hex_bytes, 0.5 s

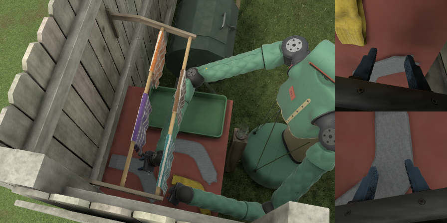R -298 1758 463, -64 77 6, 10 0 100, 48. L -123 1760 295, -39 90 18, -45 -1 -89, 49. Base. Camera 1820, -7 91 41, 100 8 0

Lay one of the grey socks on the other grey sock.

A5B88AA7E7ED80E8289855A68B394B9A8894B86950800800800
